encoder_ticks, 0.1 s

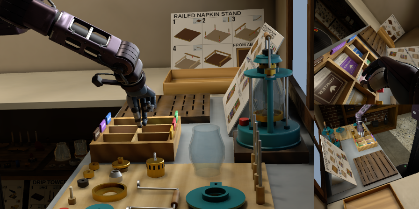R joints 73 65 -105 69 135 -51 -99, 470 -362 897, 9 -8 -99, 23 97 -6, 8, tips 12 30 105, 20 51 105, 5 50 105, -8 34 55, -18 33 50. Torso joints 754. Base. Camera 504 -1656 1263, 1 97 -24, 100 -2 -6
2879,2787,859,2834,3579,1468,923,8,12,30,105,20,51,105,5,50,105,-8,34,55,-18,33,50,754,0,0,2048

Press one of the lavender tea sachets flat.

2913,2838,819,2959,3493,1597,1110,8,12,30,104,20,50,105,5,50,105,-8,34,55,-18,32,50,754,0,0,2048
